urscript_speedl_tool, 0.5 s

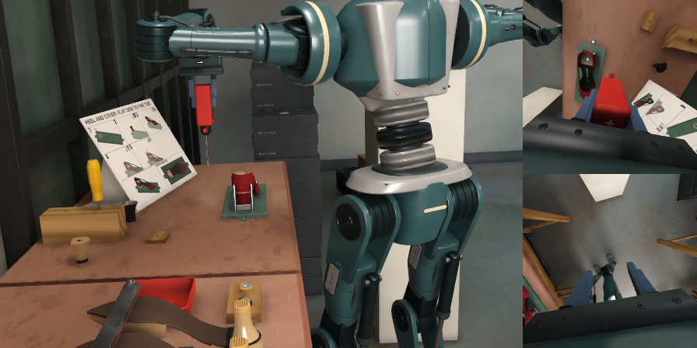R 499 207 1865, 0 100 1, 100 0 -1, 60. L -162 203 1598, -1 100 0, -100 -1 2, 42. Base. Camera 503, -1 25 97, 100 5 0

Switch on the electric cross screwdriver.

speedl(in_tool([0.000, 0.000, 0.000, 0.00, 0.00, 0.00]), a=5) # right
rq_move(116) # right
speedl(in_tool([0.046, -0.166, -0.004, 0.00, 0.00, 0.00]), a=5) # left
rq_move(181) # left
set_base([0.000, 0.000, 0.000])
